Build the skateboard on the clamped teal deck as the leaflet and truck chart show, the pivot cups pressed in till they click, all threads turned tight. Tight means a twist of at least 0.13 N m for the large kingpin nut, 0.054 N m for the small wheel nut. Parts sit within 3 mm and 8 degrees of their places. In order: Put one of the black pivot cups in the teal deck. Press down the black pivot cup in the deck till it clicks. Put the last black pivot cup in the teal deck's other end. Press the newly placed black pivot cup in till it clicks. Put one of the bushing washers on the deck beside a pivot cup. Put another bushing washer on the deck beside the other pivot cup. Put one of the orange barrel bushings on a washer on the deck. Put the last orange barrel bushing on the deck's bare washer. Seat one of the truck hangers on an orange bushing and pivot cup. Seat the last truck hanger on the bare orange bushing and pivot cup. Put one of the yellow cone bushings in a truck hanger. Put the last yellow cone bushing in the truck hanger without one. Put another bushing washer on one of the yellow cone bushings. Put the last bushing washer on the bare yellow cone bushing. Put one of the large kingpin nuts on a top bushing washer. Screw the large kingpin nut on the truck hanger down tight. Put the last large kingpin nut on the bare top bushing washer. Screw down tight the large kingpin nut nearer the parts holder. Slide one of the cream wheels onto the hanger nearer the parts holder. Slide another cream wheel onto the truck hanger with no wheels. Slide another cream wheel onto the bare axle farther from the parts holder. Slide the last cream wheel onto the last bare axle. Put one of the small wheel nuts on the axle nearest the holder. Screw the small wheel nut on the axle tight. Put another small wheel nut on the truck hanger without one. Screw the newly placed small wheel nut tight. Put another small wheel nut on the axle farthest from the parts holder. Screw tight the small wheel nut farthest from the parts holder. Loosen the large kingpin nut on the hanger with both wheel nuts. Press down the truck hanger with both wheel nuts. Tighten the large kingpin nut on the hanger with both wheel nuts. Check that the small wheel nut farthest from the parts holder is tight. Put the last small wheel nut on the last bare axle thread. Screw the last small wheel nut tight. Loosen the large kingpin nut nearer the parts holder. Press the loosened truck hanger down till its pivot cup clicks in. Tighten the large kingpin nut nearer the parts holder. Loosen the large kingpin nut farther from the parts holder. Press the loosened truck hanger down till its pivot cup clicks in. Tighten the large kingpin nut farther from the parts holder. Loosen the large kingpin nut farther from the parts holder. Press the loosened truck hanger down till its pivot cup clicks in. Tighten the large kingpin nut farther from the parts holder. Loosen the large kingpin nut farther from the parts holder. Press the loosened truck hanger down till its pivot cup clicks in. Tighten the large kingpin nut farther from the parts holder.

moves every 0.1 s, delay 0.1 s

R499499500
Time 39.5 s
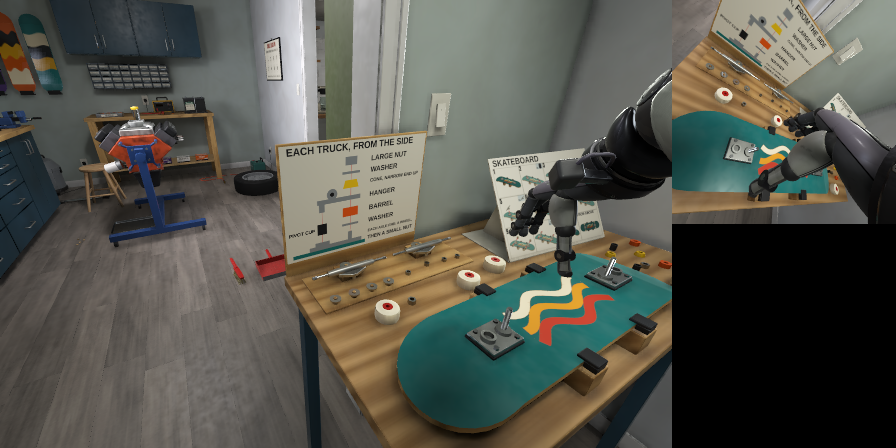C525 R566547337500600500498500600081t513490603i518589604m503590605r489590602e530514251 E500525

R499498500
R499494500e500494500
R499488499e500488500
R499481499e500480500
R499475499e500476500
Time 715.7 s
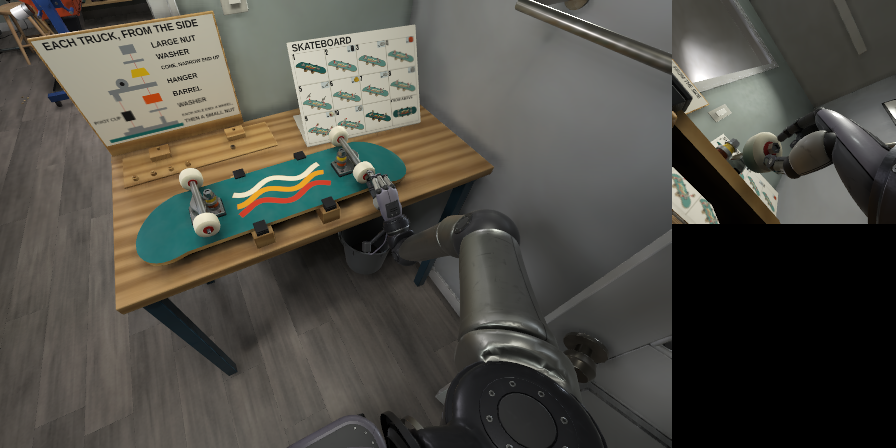C551 R522632391461499592483402492014t513521604i513559605m505536562r492534555e557592318 E475552

R500499499525500441500
R501499499518500457500
hold
hold
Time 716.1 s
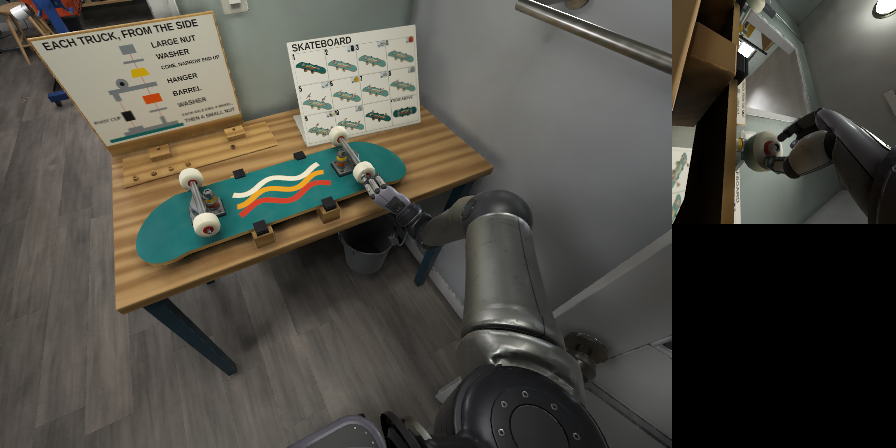C551 R522632391460499592431434470014t513521604i513559605m505536562r492534555e557584319 E475552

hold
hold
R499499498t500504500i500497500
R498499498500500501500t500505500i500496500
R498499498499500502500
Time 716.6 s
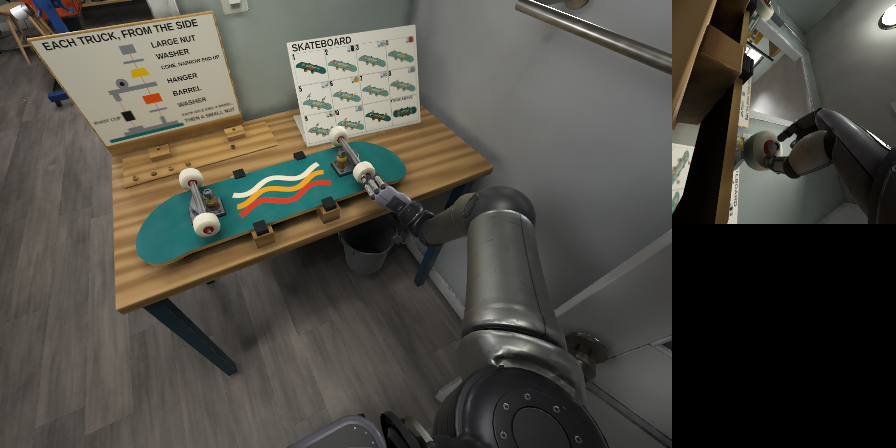C551 R522632391461499592429437469013t513521604i513558605m505536562r492534555e558582319 E475552

Rt500504500i500496500
R499499499499500502500t500504500i500496500
R500499499498500504500t500504500i500496500
R500499499493500516500t500499500i500496500
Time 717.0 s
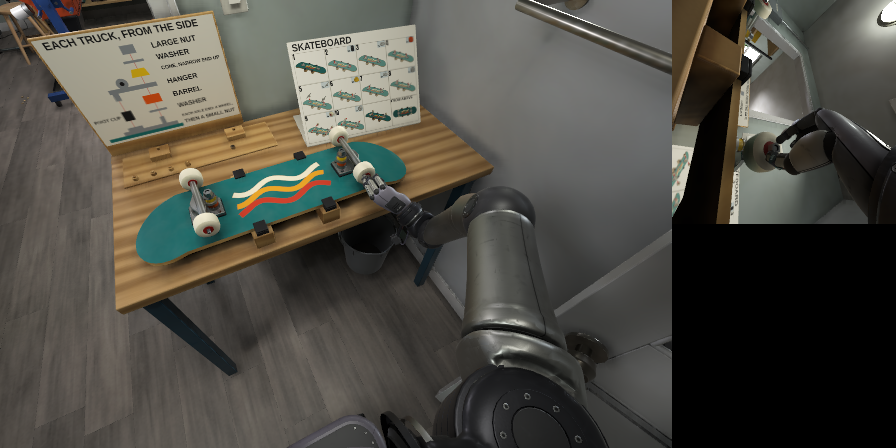C551 R521632391461500592430436470006t513526605i513554605m505536562r492534555e558582319 E475552

R500499500488500530500i500496500
R499499500483500543500i500496500
R500500500480500549500t500505499i500497499
R500500499479500551500t501510497i501493497m500500498r500500498
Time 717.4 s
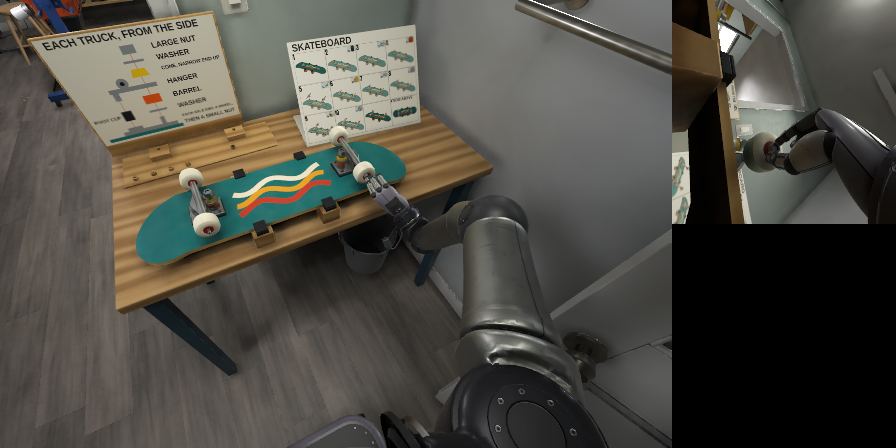C551 R521632391461500592450416478005t513525605i513550606m505536562r492534555e557587319 E475552

R500500499479500552500t502514496i502491496m500500497e501516495
R500500499479500552500i502490496r500500497
R500499499479500552500t502511497m500500497
R500499499479500552500m500500497r500500498
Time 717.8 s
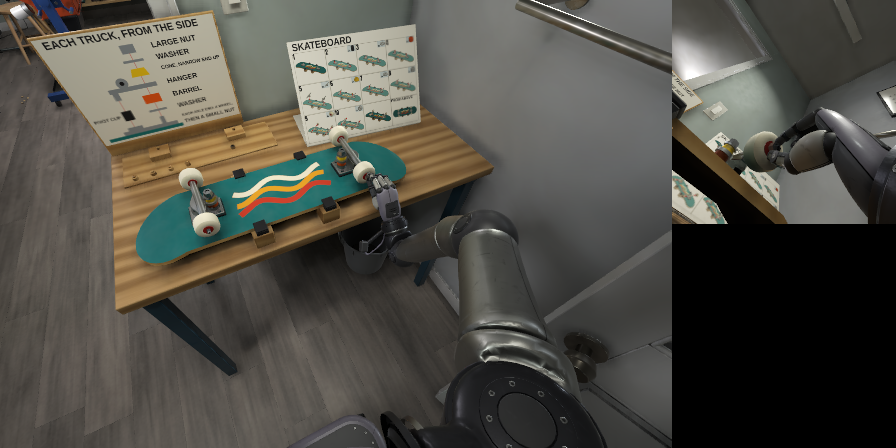C551 R522632391461500592507400503003t512528604i514550605m505536560r492534553e556593317 E475552

R500499498479500552500r500500498
R499499498479499552500m500500497r500500498
R499498498479499551500
R499498498479499551500m500500497r500500498
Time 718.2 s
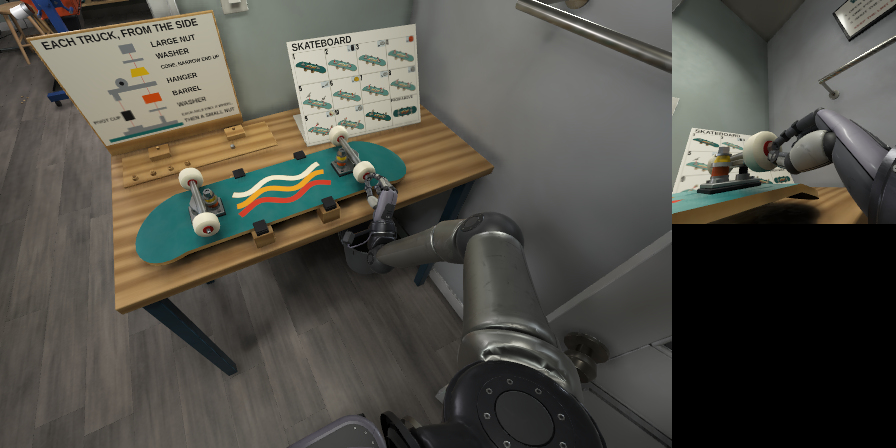C551 R522632391461500592561425526002t511528604i514549605m505537557r492534551e559593316 E475552

R499497498479500551500e519491494
R499497498479500552500t505511497m500500498r500500498
R499497498479500552500
R499497499479500552500
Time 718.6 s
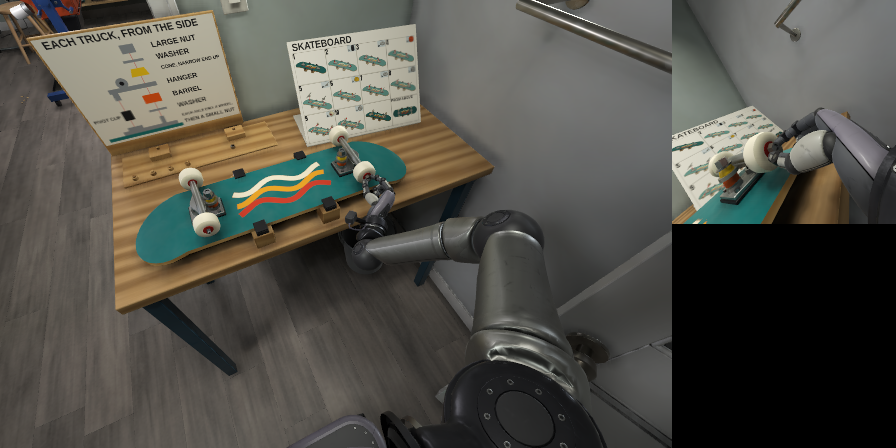C551 R522632391461500592590480538002t510528604i514549604m505537554r492534549e564590315 E475552

R499497499479500551500t506510497i501494498m500501499r500501499
R500497499478499551500t506511497i501493498
R500497498480499549500i501492497
R500497499485500535500r499501499
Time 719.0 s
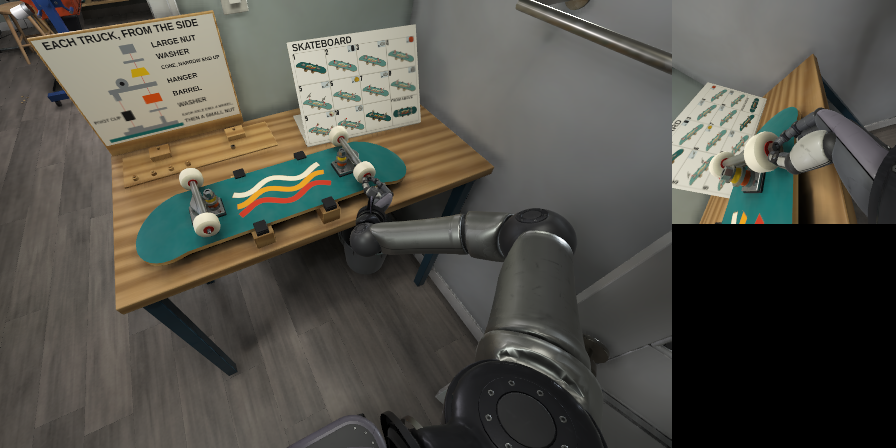C551 R522632391461500592583543535003t511528604i514549605m505537553r492534548e572586312 E475552

R501497499492500519500t506511497
hold
hold
hold
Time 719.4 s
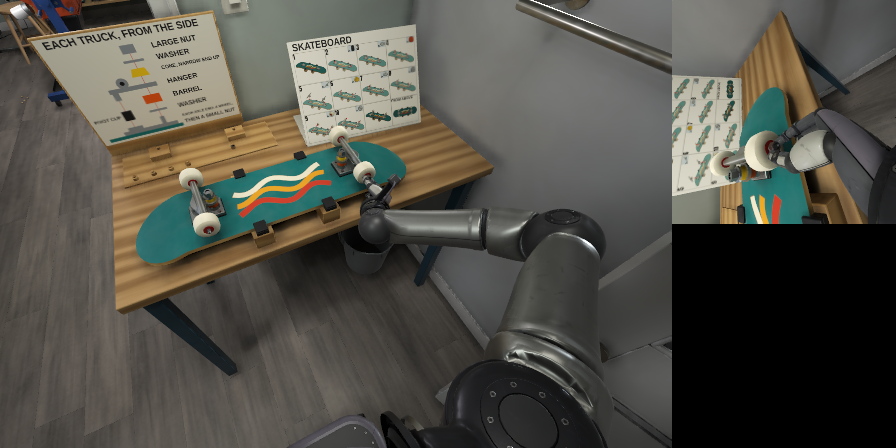C551 R521632391461500592565571528002t511529604i513550605m505538553r491535547e577583309 E475552

hold
R502498499501500498500t503505499i501495499
R502498499502500496500t500500499i500499500
R502498499504500491500t500499500i500501500
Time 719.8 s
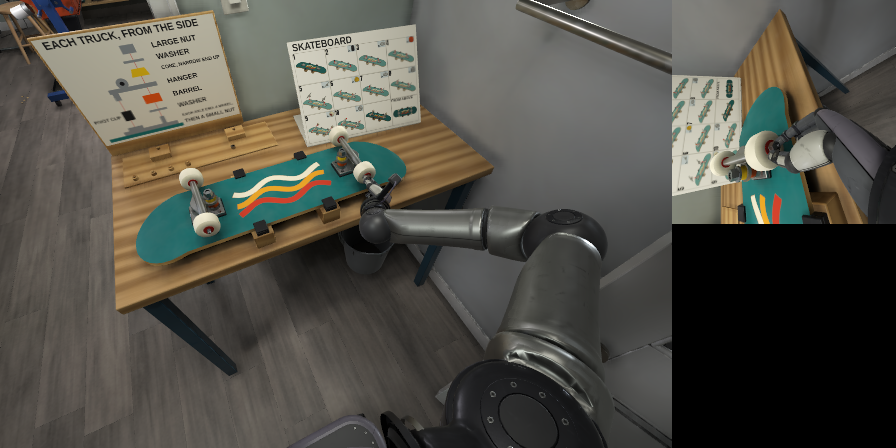C551 R521632391461500592564572528002t511529604i513551605m505538553r491535547e577583309 E475552

R501498500507500485500t500498500i500502500e494507503
R501499500512500471500t501497500i500503499
R500500500518501456500t502494500i500506500m500500502r500499502
R500500499523501446500t502493500i500505500m500498504r500499504
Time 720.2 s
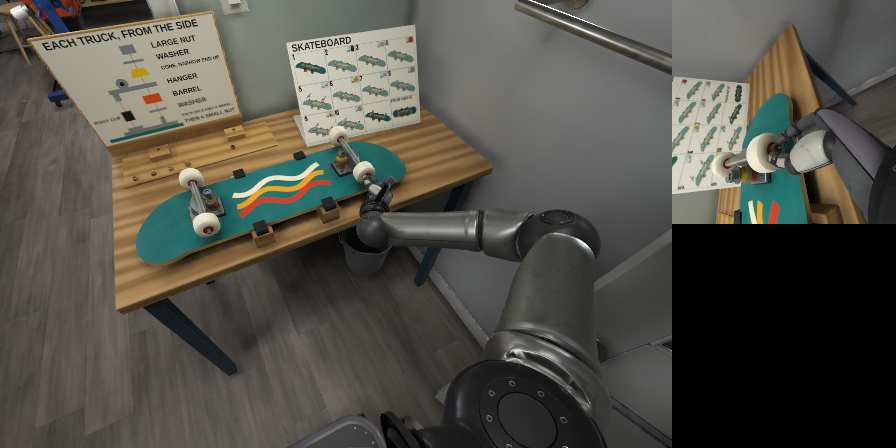C551 R522632391461499592574559532007t510526604i513553605m505538553r491535547e575584310 E475552

R499499499525501441500m500499507r500499504
R499499499525500441500t501498500m500499506r501499505
R499499498525500440500m500500505r501500505e476515508
R499499498525500441500m500501503
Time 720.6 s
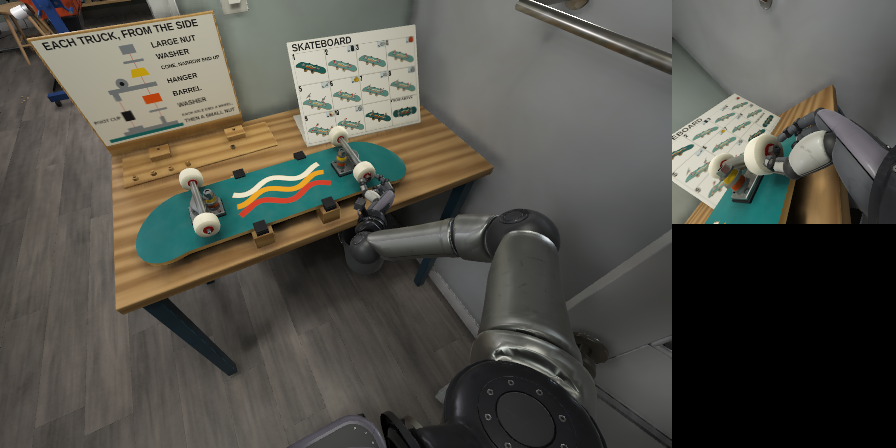C551 R522632391461500592592493539015t512520604i513558605m505536559r491534551e566589315 E475552

R499499498526500441500m500500502
R499498499526500441500
R498498499525500441500m500500501
R499498499525501441500
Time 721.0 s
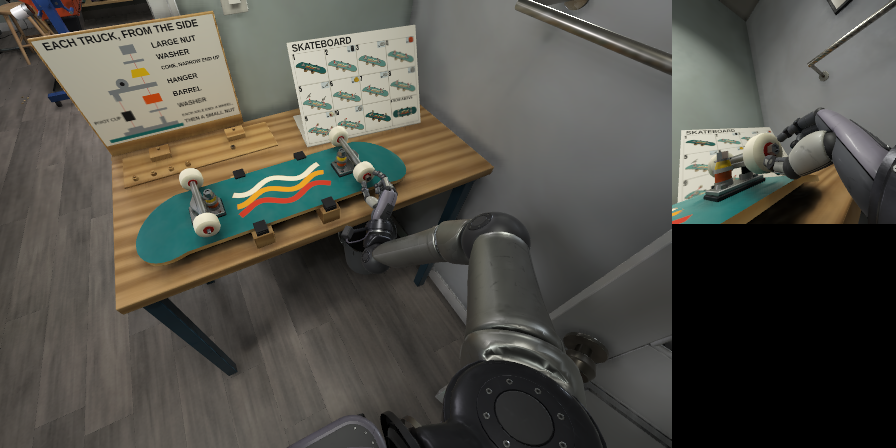C551 R522632391461500592563427527015t513520604i513558605m505536562r492534555e559593317 E475552

R499498499525501441500e496500502
R499499499525500441500
R500499499524500444500
R500499499517500459500
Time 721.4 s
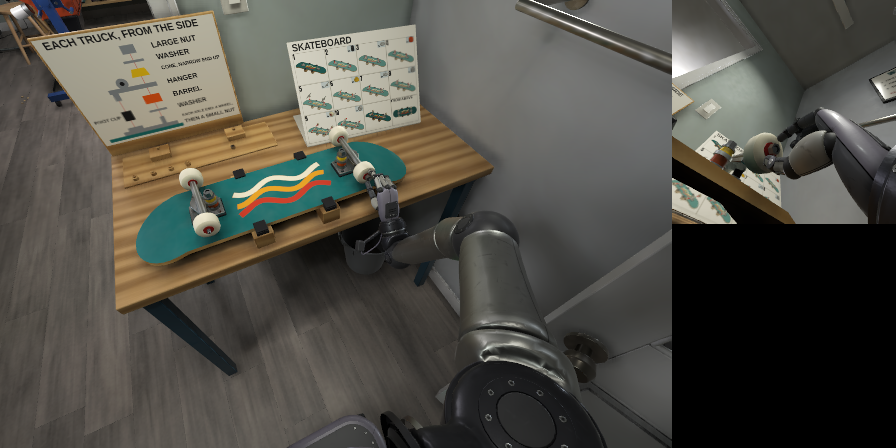C551 R522631391461500592501400500015t513520604i513558605m505536562r492534555e557592317 E475552

hold
hold
hold
hold
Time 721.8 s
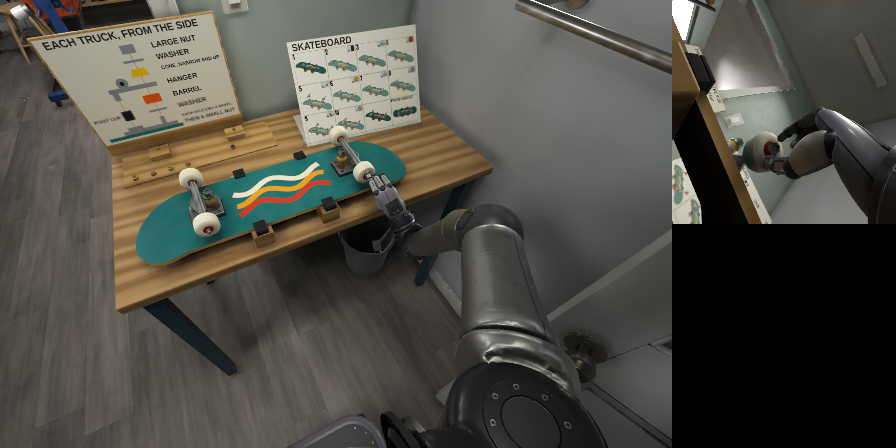C551 R522631391461500592466407485015t513520604i513558605m505536562r492534555e557590318 E475552

R499499499500500501500t500504500i500497500
Ri500496500
R499499499500500502500t500504500
R499499499499500502500t500504500i500496500
R499499499499500502500i500496500
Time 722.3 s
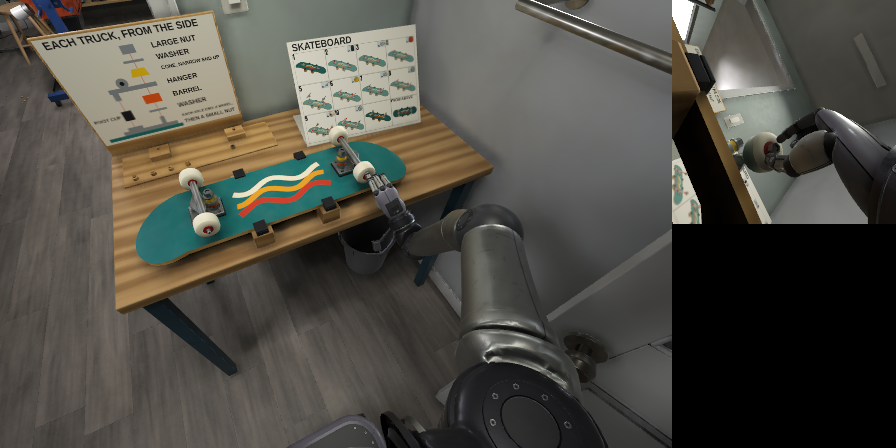C551 R522631391461499592467407485010t513524604i513555605m505536562r492534555e557590318 E475552

R499499499498500504500t500503500i500496500
R500499500493500517500t500504500i500496500
R500499500487500532500i500495500
R500500499482500545500t500499500
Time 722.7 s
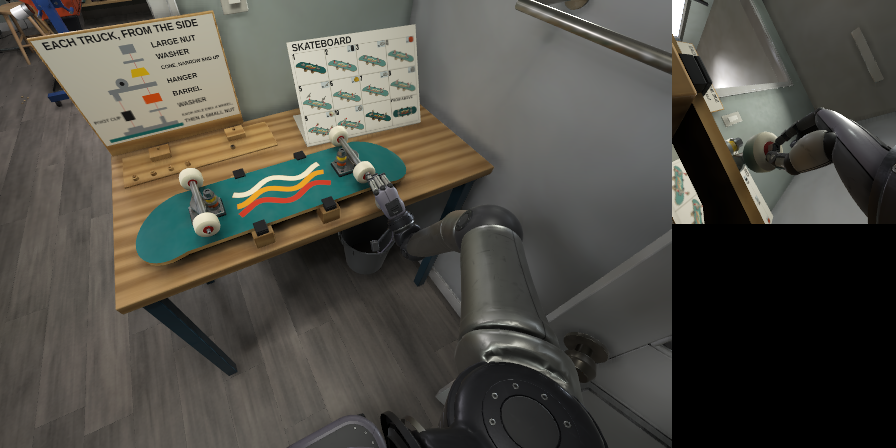C551 R522631391461500592473404488005t513526604i513551605m505536562r492534555e557590318 E475552

R500499499479500551500t500502499i500498499
R500500499478500553500t501507498i501494498m500500499r500500499
R500500500477500554500t502513496i502490496m500500497r500500497
R500500499477500555500e512499496
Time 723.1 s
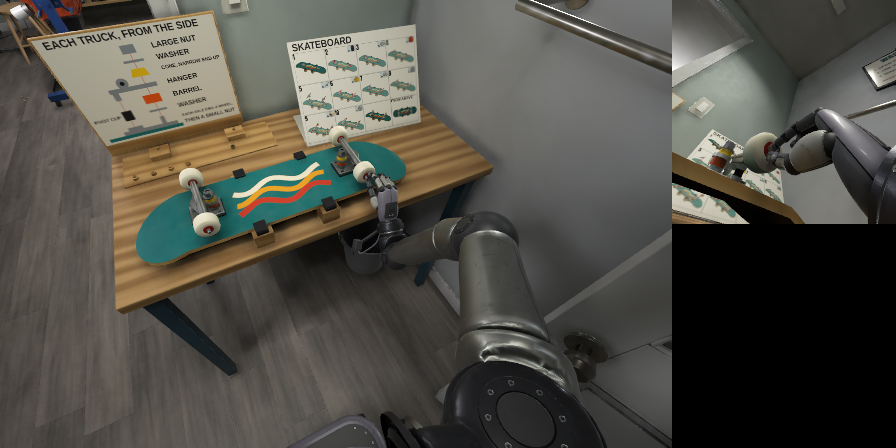C551 R522632391461500592527404511004t512526604i513549605m505536562r492534555e557593317 E475552

R499499499478500555500i502490496m500500497
R499499499478500555500m500500497r500500498
R499499499478499554500r499500498
R499498499478499554500m500500497
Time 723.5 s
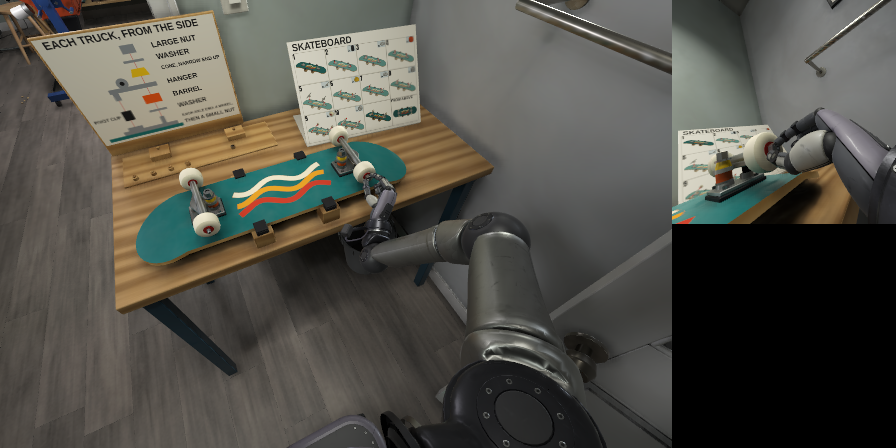C551 R522632391461500592577444532003t512528604i514549605m505537559r492534552e561592316 E475552

R499498499478499554500r500500498
R499498499477500554500
R499498499477500554500m500500498r500501498
R499498498477500554500e527488486
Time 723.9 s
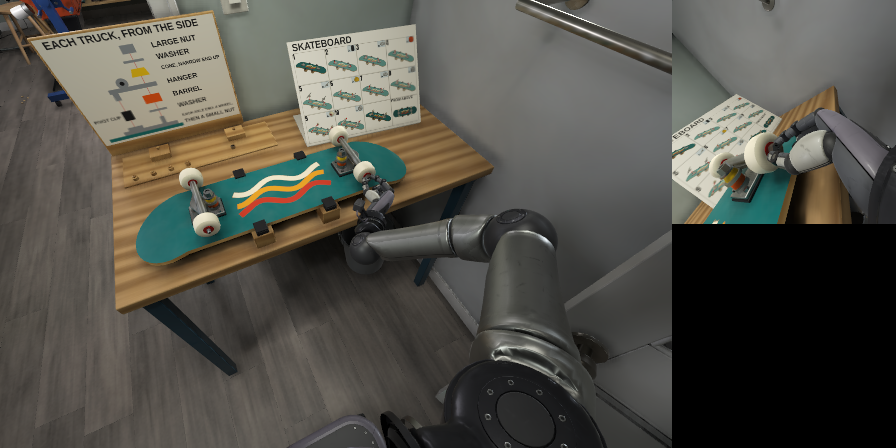C551 R522632391461500592592509539002t511528604i514549605m506537556r492534550e568588314 E475552

R499498498479500552500t504512497m500500498r500501498
R499498498485500537500
R499498498492499520500
Rm500501499r500501499
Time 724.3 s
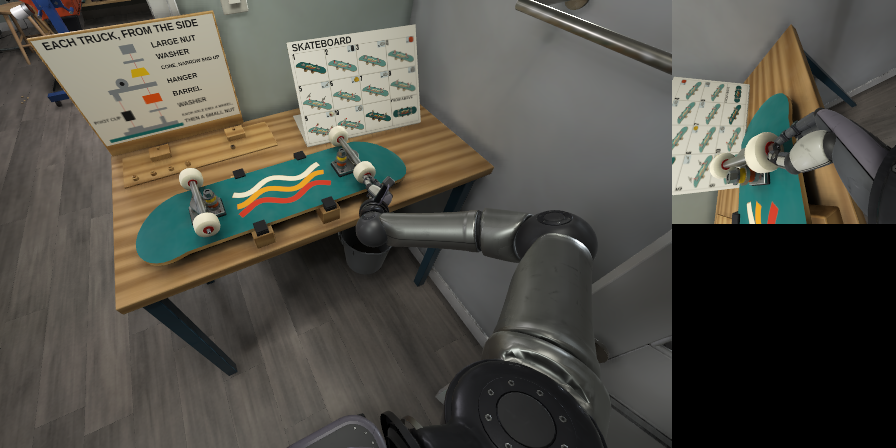C551 R522632391461500592569566529002t512528604i514549605m506537554r492535547e576584310 E475552

R500498499
hold
hold
R501498499501500498500t502505498i500494498
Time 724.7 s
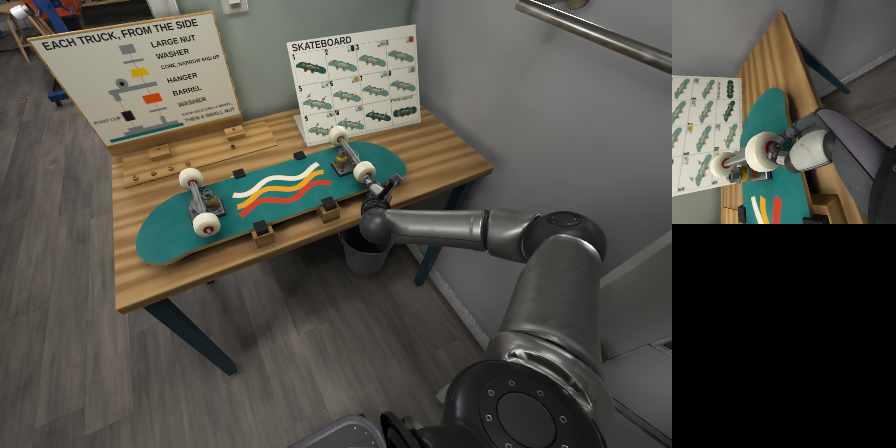C551 R522632391460500592565571528002t512529604i514550605m506538553r492536547e577583309 E475552

R501498499502500497500t500499500i500499500
R501498499503501493500t500498500i500501500
R501499499506501486500t500498500i500503500
R500500499512500470500t501497500i500504500
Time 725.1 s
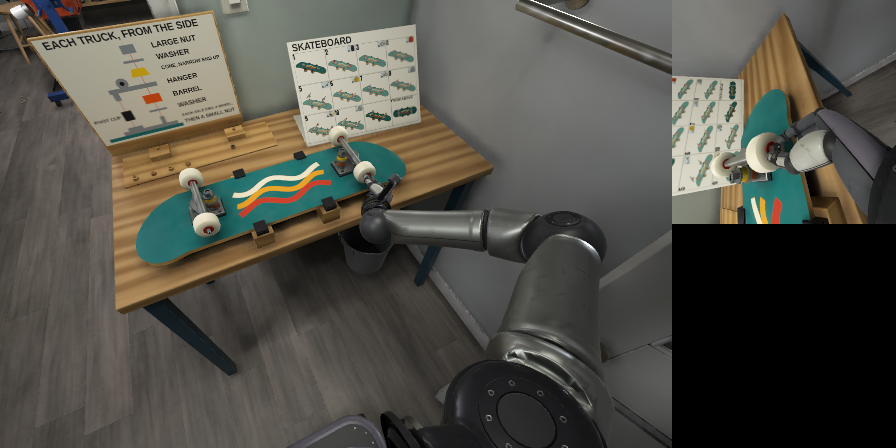C551 R522632391461499592567569529005t511527604i514551605m506538553r492536547e577584309 E475552

R500500500519500453500t501494500i500506500m500500502r500499502
R499500500524500441500t501493500m500501503r500499504
R499499499527501436500t500495500i499503500m500498506r500499504e471518512
R498498499528500435500t500498500i499502500m500499507r500499505
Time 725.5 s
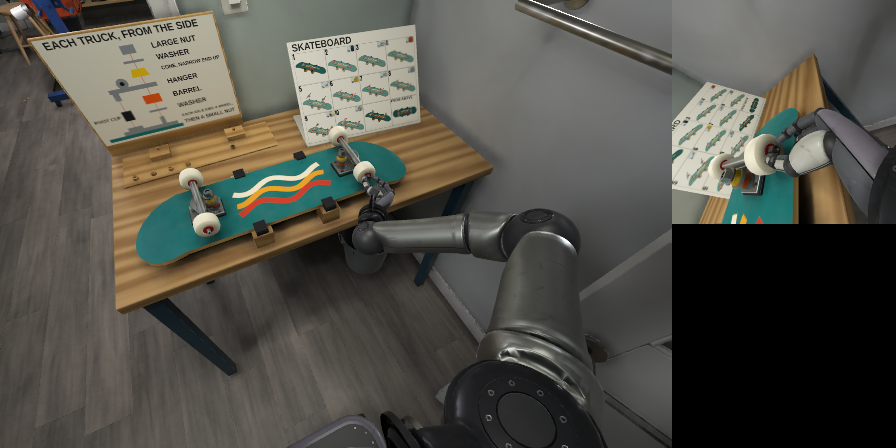C551 R522632392461501592589527538013t512522604i514556605m506538554r492536548e570586313 E475552

R499498498528500435500r500499504
R499498498528500436500t500501500m500500502r500499504
R499499498528500436500m500500502r500499503
R499499499528500436500
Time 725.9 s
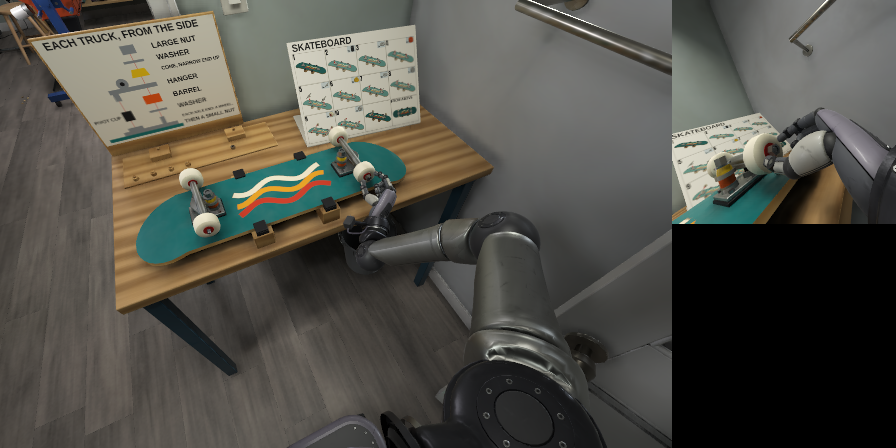C551 R522632391461500592578448534015t512520604i513558605m506537561r492534554e562592316 E475552

R499499499528500435500e489505503
R499498499528500435500
R499498499528501435500
R499498499527501435500
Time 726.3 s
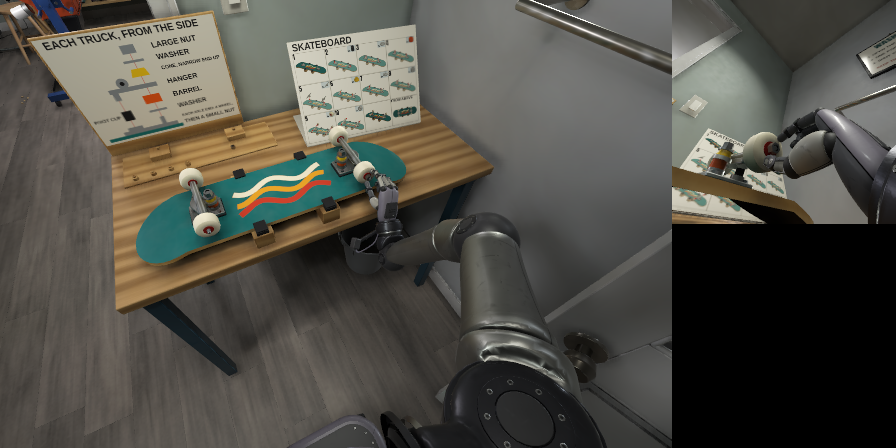C551 R522632391461500592519402508014t512521604i513558605m506536562r492534555e557593317 E475552

R499499499527501435500
R499499499527500435500e508470504
R500499499526500439500
R501499499519500456500
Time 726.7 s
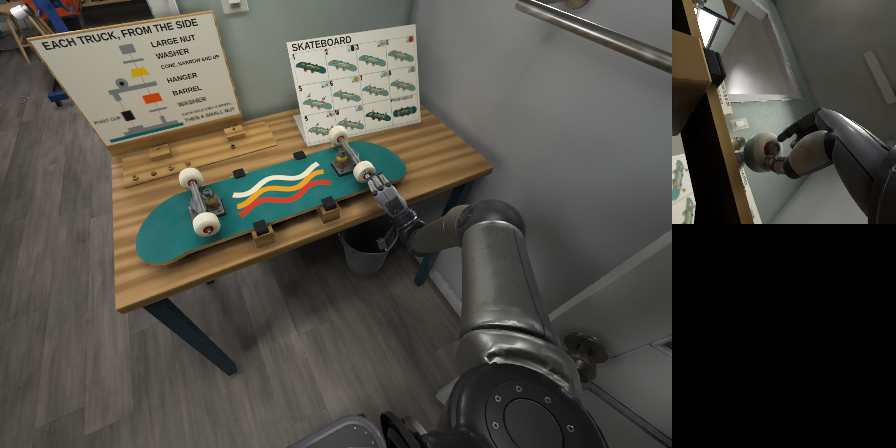C551 R522631391461500592448418478014t512521604i513558605m506536562r492534555e557587319 E475552

hold
hold
hold
hold
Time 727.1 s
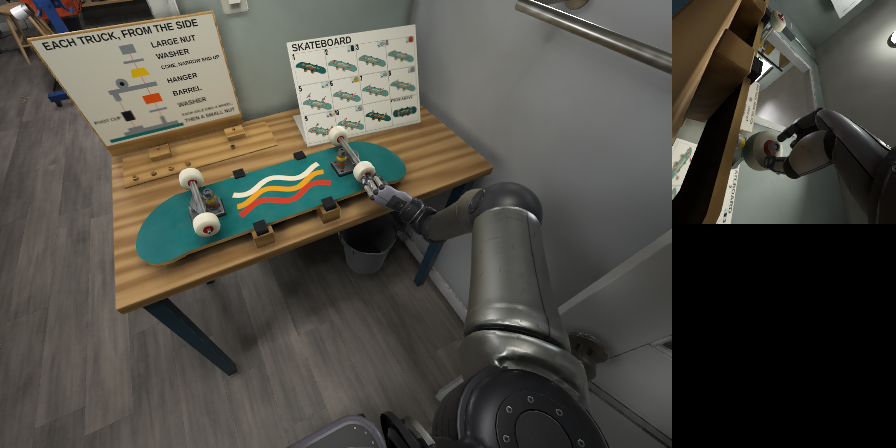C551 R522632391461499592422448466014t512521604i513558605m506536562r492534555e559580319 E475552

R499499499t500504500i500496500
R498499499500500501500t500505500i500495500
Ri500495500
R499499499499500502500t500504500i500495500
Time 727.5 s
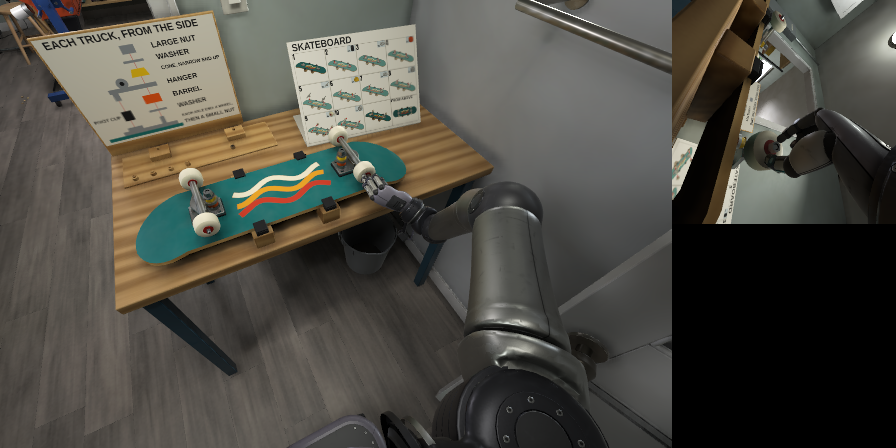C551 R522632391461499592422448466010t512523604i513556605m506536562r492534555e559580319 E475552

R499499499499500502500t500504500i500495500
R500499498498500505500t500504500i501495500
R499499499493500517500t500504500i501494500
R500499499487500531500t500502499i500497499
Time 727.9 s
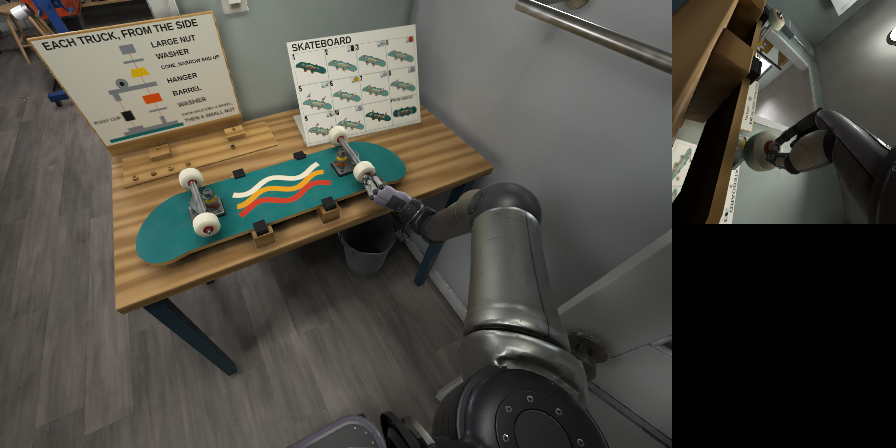C551 R522632391461499592423445467004t513527605i513551606m506536562r492534555e559580319 E475552

R500499499482500544500t501506498i501493497m500500499r500500499
R500499500479500550500t502511496i502490495m500500497r500500497
R501500499478500553500t502512496i502489496
R501500499478500554500m500500497
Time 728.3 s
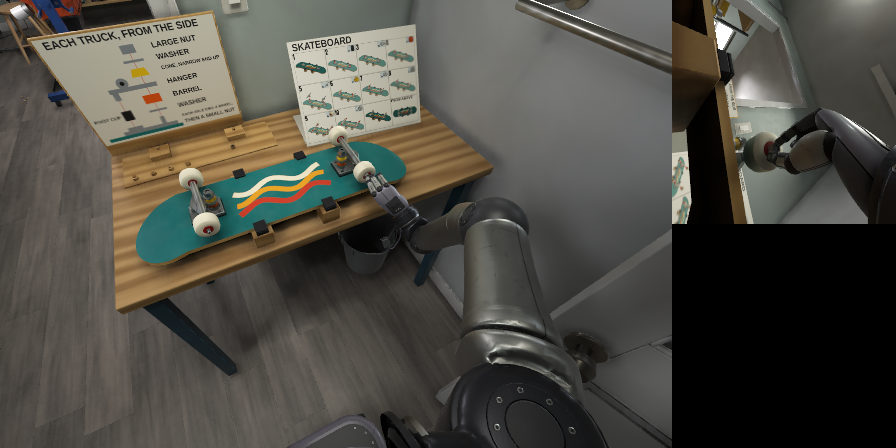C551 R522631391461500592453414480003t512528604i513549605m506536561r492534554e557588318 E475552

R500500498478500555500m500500497r500500498
R500500498478500555500r500500498
R500499498478500554500m500500497r500500498e507505496
R500499499478499554500
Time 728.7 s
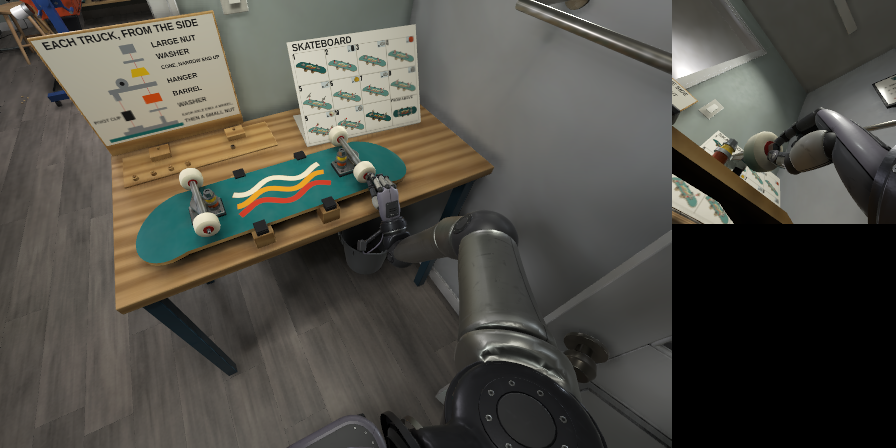C551 R522632391461500592514401505002t512529604i514549605m506537558r492534551e556593317 E475552

R500499499478499554500t503510497m500500497r500500498
R500499498478500554500
R500499498478500554500
R499499498478500553500m500501498r500501498
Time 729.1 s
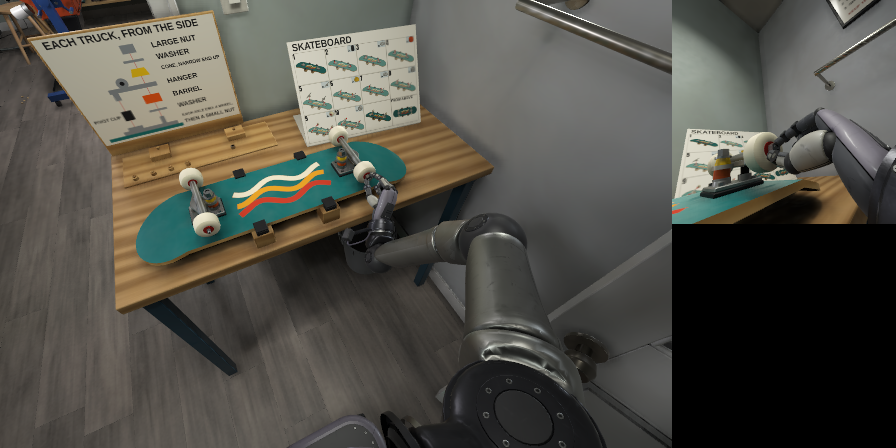C551 R522632391461500592568432529002t513528604i514549605m506537555r492534549e560593316 E475552

R499498498478500553500
R499498498478500553500
R499498498478499554500e526489489
R500498498478499554500t502512496r500501499
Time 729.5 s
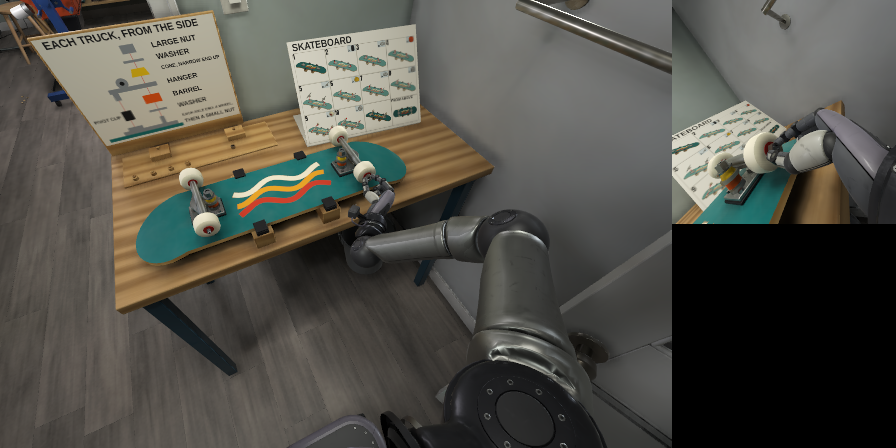C551 R522632391461500592592492539003t513528604i514549605m506538553r492535548e566589315 E475552

R500498498478499554500
R500498498479500551500
R500498498485500537500
hold
